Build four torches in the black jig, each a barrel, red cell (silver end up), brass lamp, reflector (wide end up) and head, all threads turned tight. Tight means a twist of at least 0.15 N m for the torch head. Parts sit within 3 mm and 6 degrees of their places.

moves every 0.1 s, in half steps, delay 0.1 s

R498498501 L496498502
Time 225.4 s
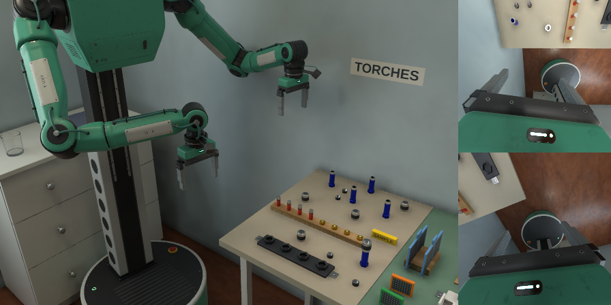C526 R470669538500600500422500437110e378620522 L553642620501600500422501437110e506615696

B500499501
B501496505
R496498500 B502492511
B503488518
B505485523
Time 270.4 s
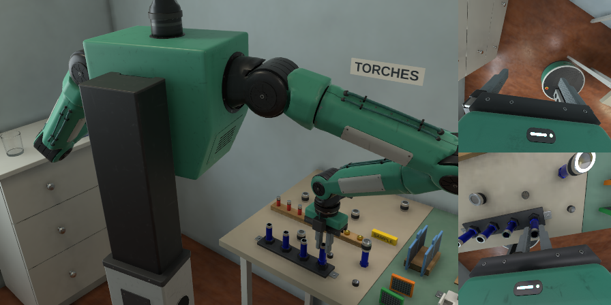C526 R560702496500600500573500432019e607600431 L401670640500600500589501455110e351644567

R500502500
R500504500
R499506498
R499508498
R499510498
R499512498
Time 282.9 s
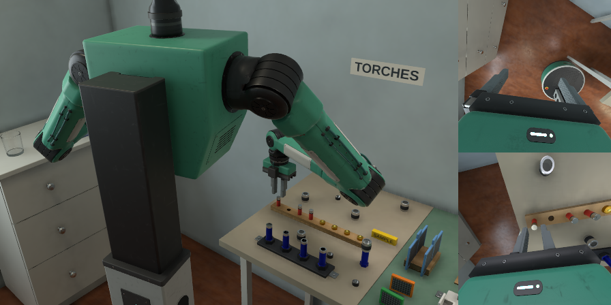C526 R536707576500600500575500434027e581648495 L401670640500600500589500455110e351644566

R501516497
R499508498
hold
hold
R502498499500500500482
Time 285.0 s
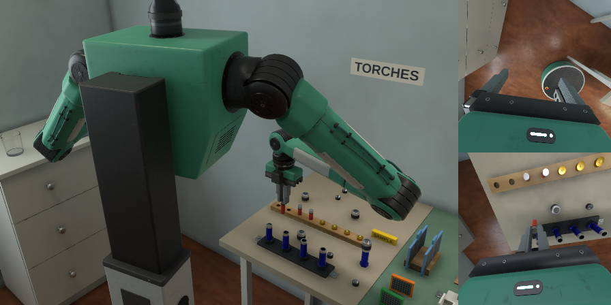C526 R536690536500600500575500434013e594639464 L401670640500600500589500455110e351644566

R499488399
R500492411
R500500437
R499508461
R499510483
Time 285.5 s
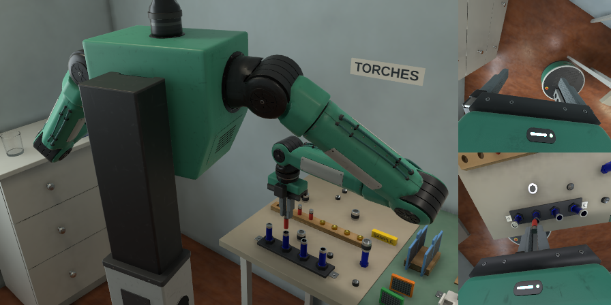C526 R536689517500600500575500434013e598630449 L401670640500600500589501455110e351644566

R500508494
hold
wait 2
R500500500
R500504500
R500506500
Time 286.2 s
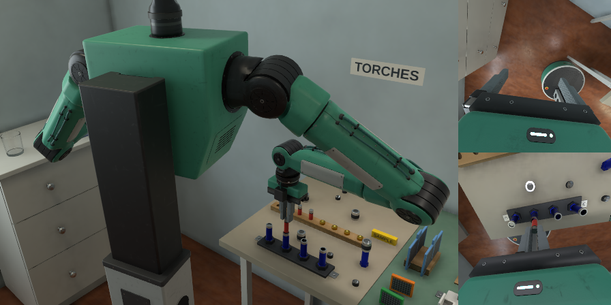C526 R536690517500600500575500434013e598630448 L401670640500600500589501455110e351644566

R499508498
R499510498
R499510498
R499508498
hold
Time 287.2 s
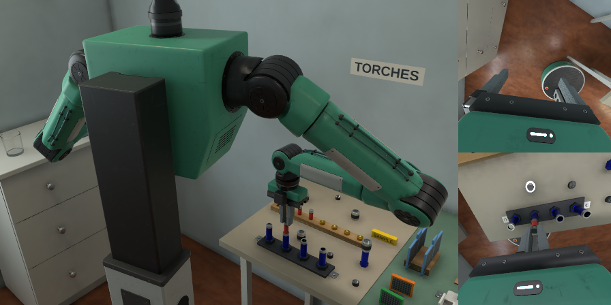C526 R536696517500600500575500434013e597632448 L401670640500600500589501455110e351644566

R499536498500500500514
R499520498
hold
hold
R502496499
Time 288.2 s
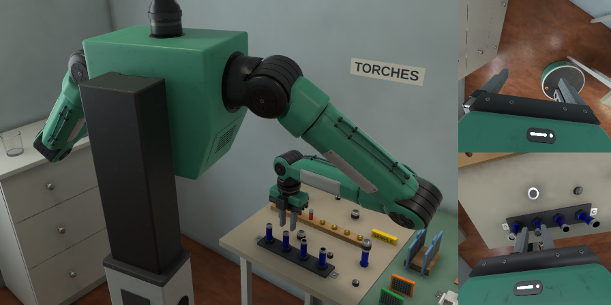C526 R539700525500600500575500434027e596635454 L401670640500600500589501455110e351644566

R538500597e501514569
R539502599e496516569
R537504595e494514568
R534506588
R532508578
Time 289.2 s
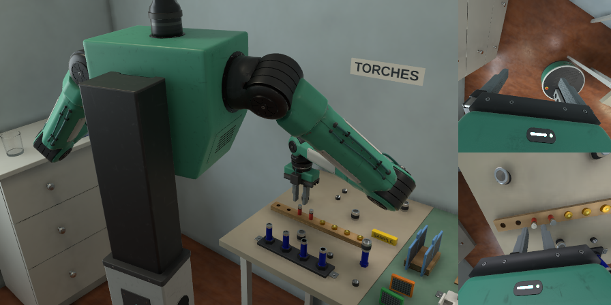C526 R553704561500600499575500434027e593640478 L401670640500600500589501455110e351644566

R501502497
hold
hold
R499508498
R499518498
R499520498
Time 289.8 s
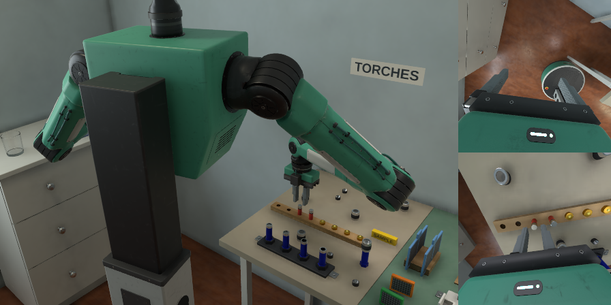C526 R553706561500600500575500434027e592641478 L401670640500600500589501455110e351644566

R501516497
R501510497
hold
hold
R499498498503500501482
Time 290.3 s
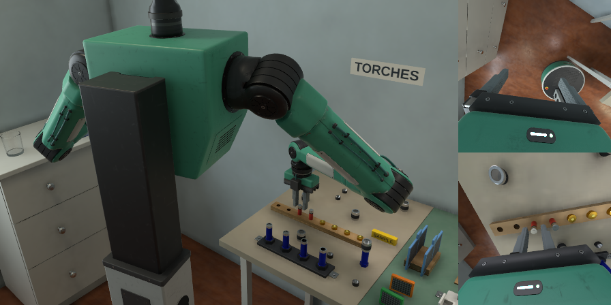C526 R553709561500600500575500434027e592642478 L401670640500600500589501455110e351644566

hold
hold
hold
hold
hold
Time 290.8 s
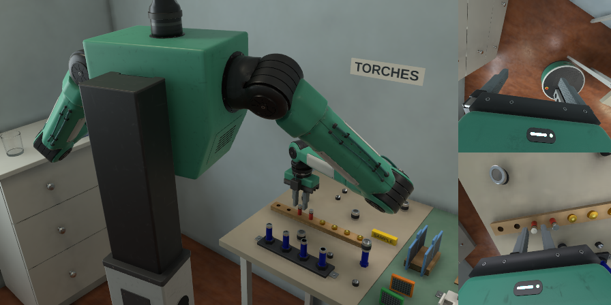C526 R553709561500600501575501434019e592642477 L401670640500600500589501455110e351644566

hold
hold
R500494500
R499478498
R500458494
R498444475
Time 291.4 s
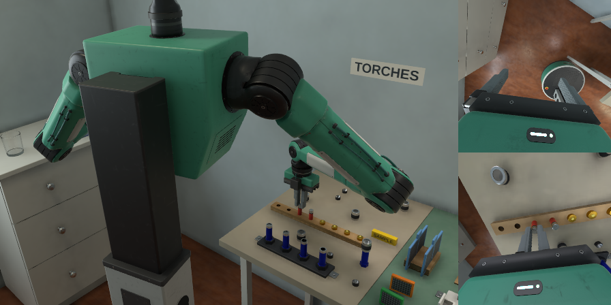C526 R553706561500600501575501434013e593641477 L401670640500600500589501455110e351644566

R496442450
R493450421
R492460397e531460429
R489470385
R488474384
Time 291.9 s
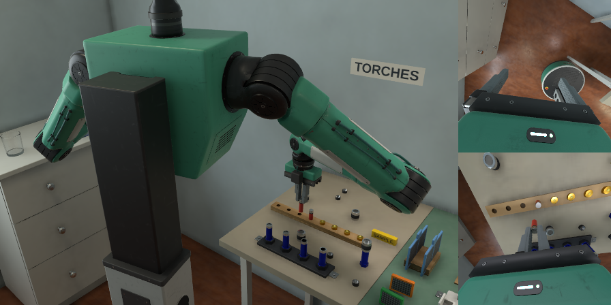C526 R552694543500600501575501434013e600632461 L401670640500600500589500455110e351644566

R489478385
R489482385
R489486390
R490488398
R493496427
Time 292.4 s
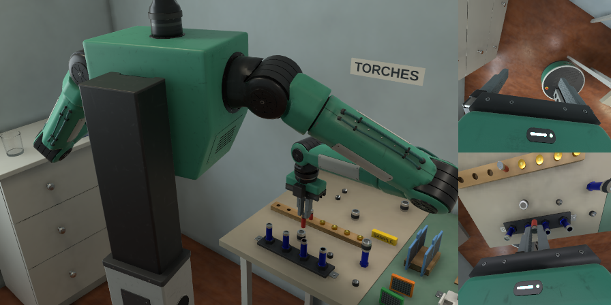C526 R549689517500600501575501434013e604619443 L401670640500600500589501455110e351644566

R495506457
R497510482
R499508492
R499504498
hold
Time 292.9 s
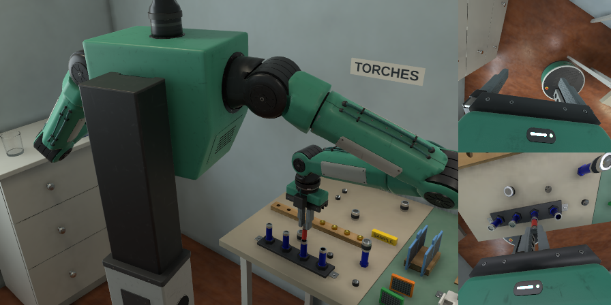C526 R548690506500600500575501434013e605612436 L401670640500600500589501455110e351644567

hold
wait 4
R498498501
hold
hold
hold
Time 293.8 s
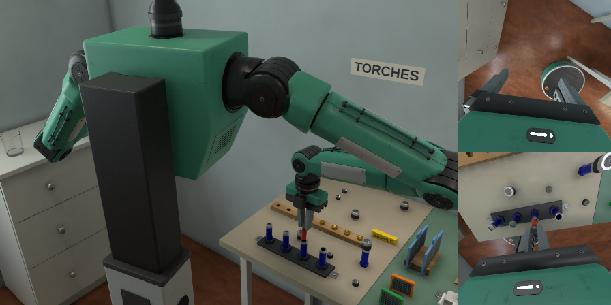C526 R548690506500600501575501434013e605613436 L401670640500600500589501455110e351644567

R501502497
R500504496
R500506496
R498508496
R499510498
R499510498
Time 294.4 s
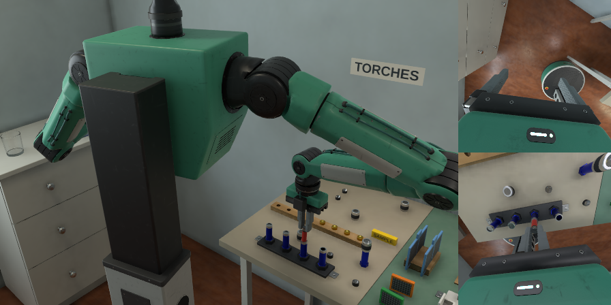C526 R548692506500600501575501434013e605613436 L401670640500600500589501455110e351644567

R499508498
hold
hold
hold
R499518498
R499536498
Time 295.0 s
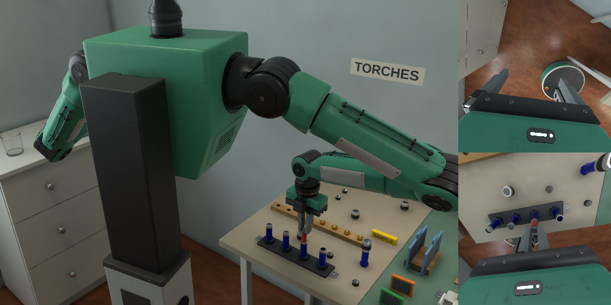C526 R548694506500600501575501434013e604614436 L401670640500600500589501455110e351644567

R499542498
R499534498500500500514
R499520498
hold
hold
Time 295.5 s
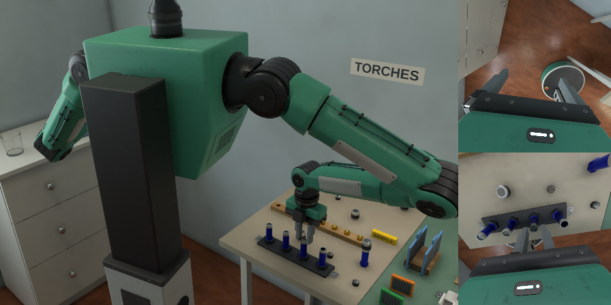C526 R548702506500600500575500434027e602618436 L401670640500600500589501455110e351644567

R501498502
R503492512e504502514
R508486529e503508523
R516488558e501522539
R525494585
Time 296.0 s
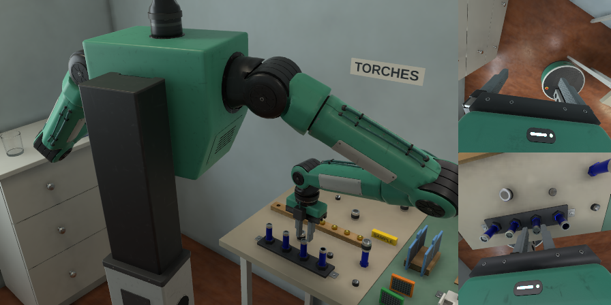C526 R549701509500600500575501434027e603618439 L401670640500600500589501455110e351644567

R529498601
R531502604
R530504602
R529504601
R529506594
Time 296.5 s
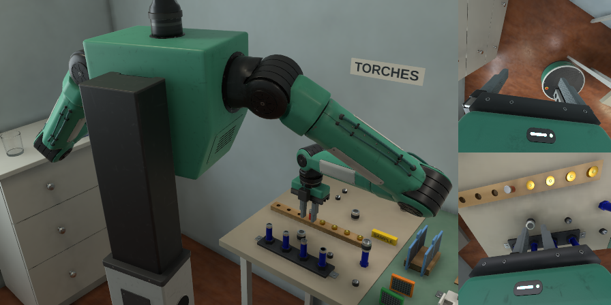C526 R556701534499600500575500434027e601629455 L401670640500600500589501455110e351644566

R526508582
R518510560
R511512537
R504510516
R502506504
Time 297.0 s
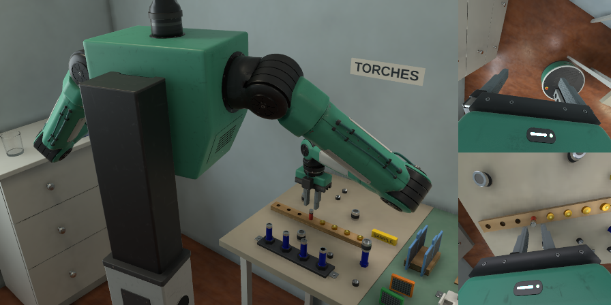C526 R562704554499600500575500434027e597636469 L401670640500600500589501455110e351644566

hold
hold
hold
R499510498
R499518498
R498522496
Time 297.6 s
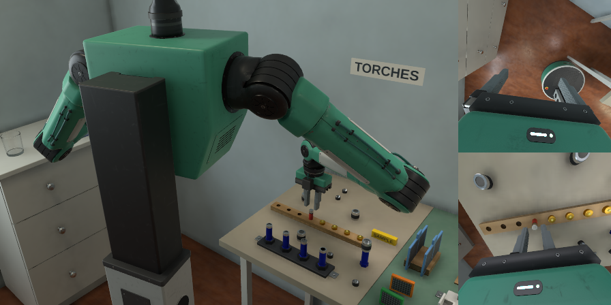C526 R562706554500600500575500434027e597637469 L401670640500600500589501455110e351644566

R499516498
R501510497
hold
hold
R499498498500498500482
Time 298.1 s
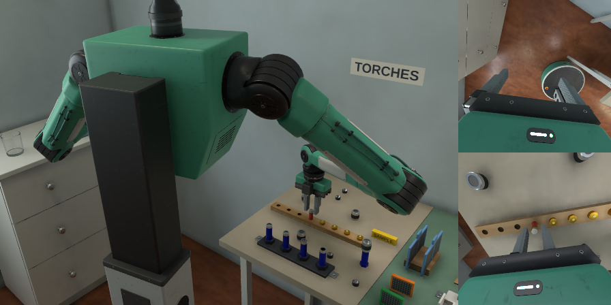C526 R562709554500600500575500434027e596637469 L401670640500600500589501455110e351644566

hold
hold
hold
R499496498
R499482498
R500464496e513484501
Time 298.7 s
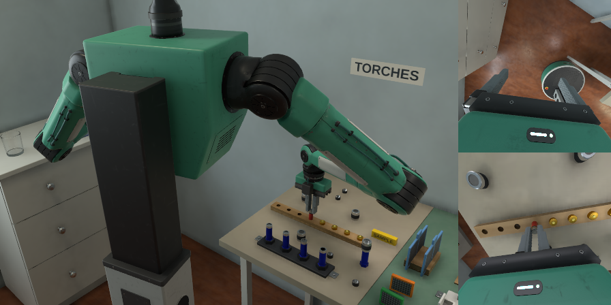C526 R562709554500600500576500434013e596637469 L401670640500600500589501455110e351644566

R499450483
R499446466
R497450436
R498458412
R496468398
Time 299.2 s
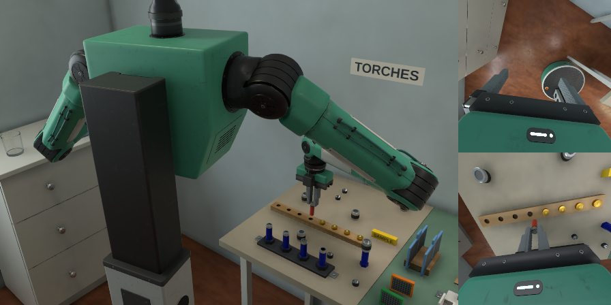C526 R561697545500600500575500434013e602628459 L401670640500600500589500455110e351644566

R497474395
R497478395
R497482395
R495484396
R495484396
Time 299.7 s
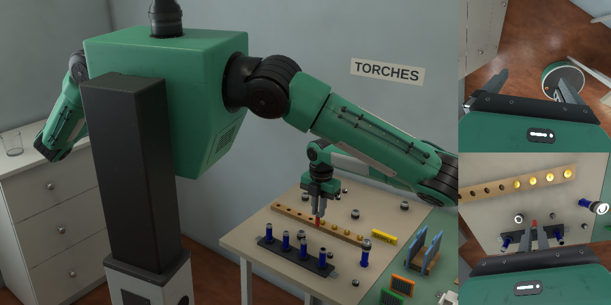C526 R561691518500600500575500434013e607610439 L401670640500600500589501455110e351644566

R496486402
R496490413
R499500440
R500508463
R499510483
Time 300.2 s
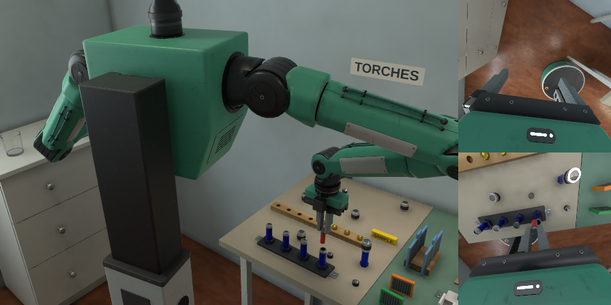C526 R560689497500600500576501434013e609592430 L401670640500600500589501455110e351644567

R498506494
hold
R500500500
hold
R499500498
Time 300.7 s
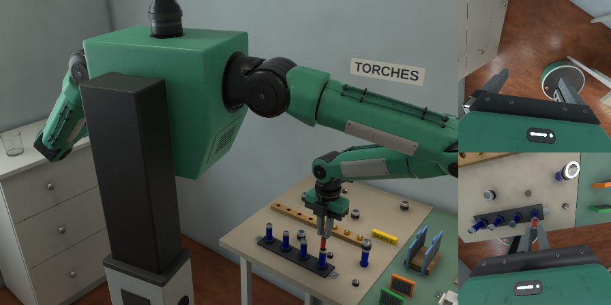C526 R560690496500600500576500434013e609592430 L401670640500600500589501455110e351644567

hold
R501502497
R501504497
R501508497
R499510498
R499510498
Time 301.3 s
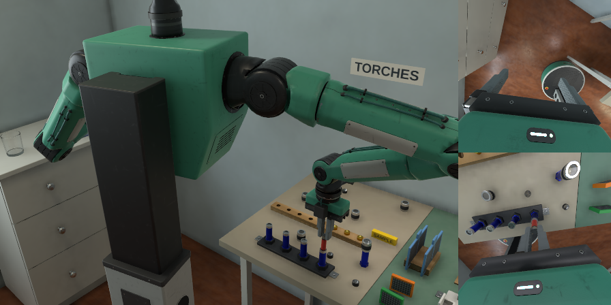C526 R560692496500600500575500434013e609593430 L401670640500600500589501455110e351644566

R499508498
hold
R499502498
hold
hold
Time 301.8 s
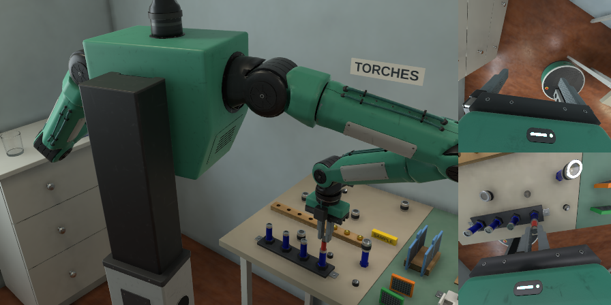C526 R560693496500600500576500434013e609594430 L401670640500600500589501455110e351644566

R497518499
R497536499
R497542499
R499534498499502498518
R499520498
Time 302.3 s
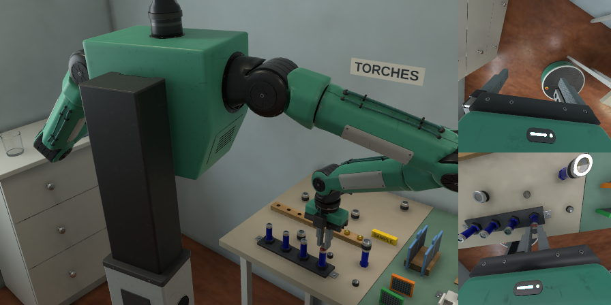C526 R560701496500600500575500434023e607600430 L401670640500600500589501455110e351644566

R499506498502500499500
hold
R500498500
R508494508
R517490521
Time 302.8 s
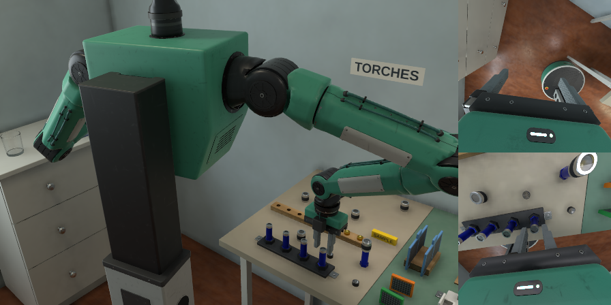C526 R561702496500600501575500434031e607601430 L401670640500600500589501455110e351644566

R533496543e507508521
R548506562
R558512577
R559516579
R559518579
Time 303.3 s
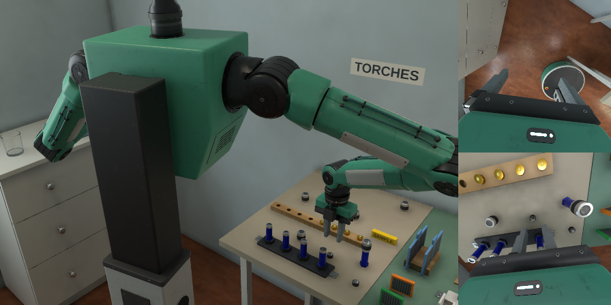C526 R573704513500600500575500434031e608607437 L401670640500600500589501455110e351644567

R558520577
R554520573
R548520562
R533518543
R519516525
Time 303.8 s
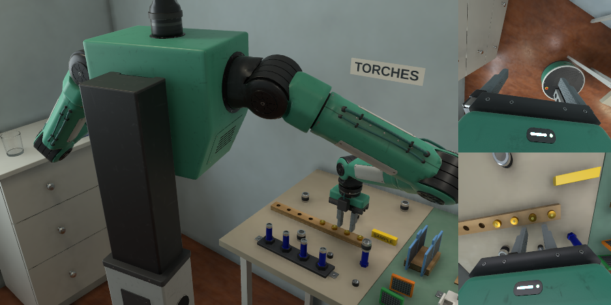C526 R586709530500600500575500434031e607616446 L401670640500600500589501455110e351644566

R508512510
R502508504
hold
hold
hold
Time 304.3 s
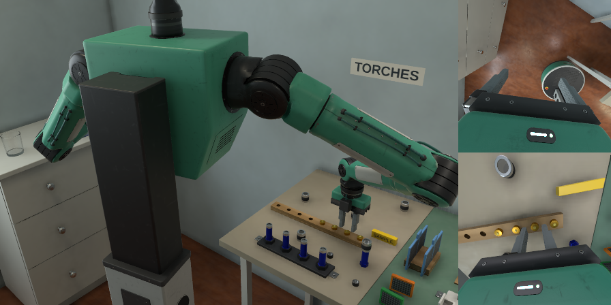C526 R587711532500600500575500434031e606619449 L401670640500600500589501455110e351644566

R499510498
R499520498
R497524499
R497520499
R497512499
hold
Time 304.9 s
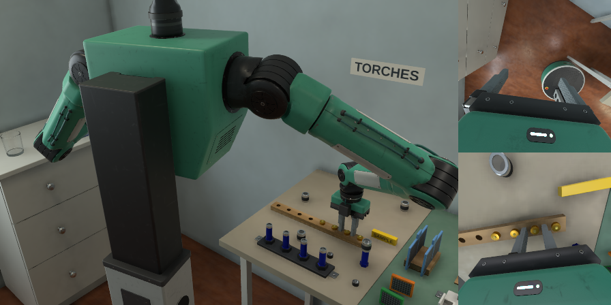C526 R587716532500600500575500434031e604622449 L401670640500600500589501455110e351644566

hold
R499498498500500500482
hold
hold
R499498498500500500500
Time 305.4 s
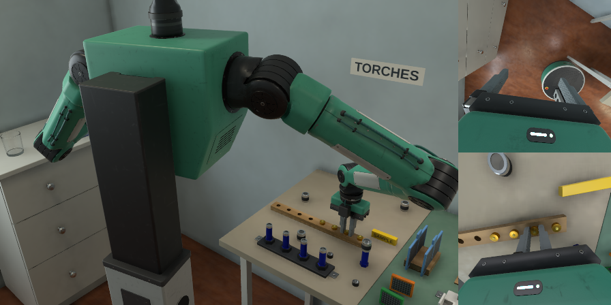C526 R587717532500600500575500434018e604622450 L401670640500600500589501455110e351644566

R499496498
R490482498
R475468497
R443460493
R410460492
R390464492
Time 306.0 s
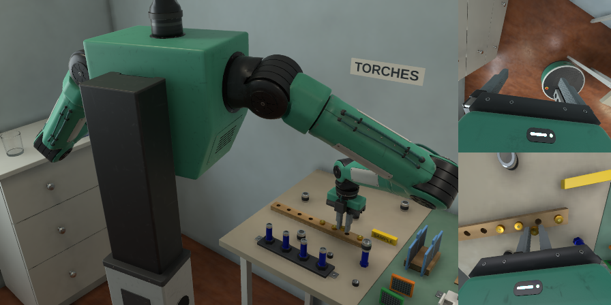C526 R579710531500600500575500434018e604622449 L401670640500600500589501455110e351644566

R385468489
R385472489e481538521
R386474491
R384474492
R385474489
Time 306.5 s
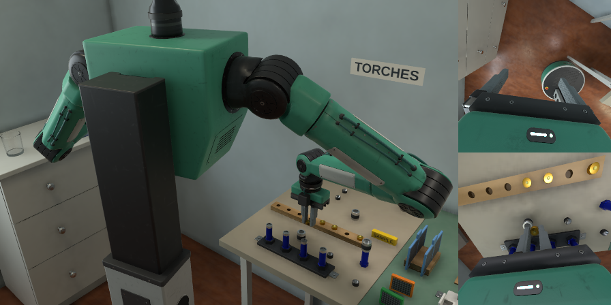C526 R549703529500600500575500434018e598632453 L401670640500600500589501455110e351644566

R390476490
R400482490
R428494493
R457506496
R483510496
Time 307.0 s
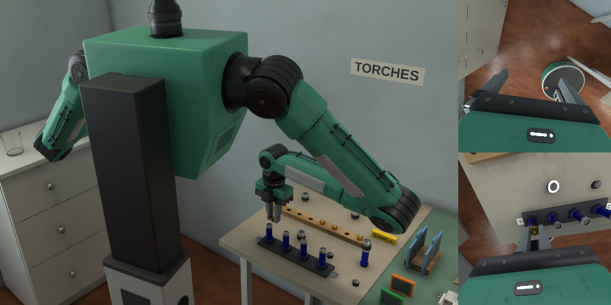C526 R525699528500600500575500434018e587645460 L401670640500600500589501455110e351644566

R495508498
hold
hold
hold
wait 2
R502500495
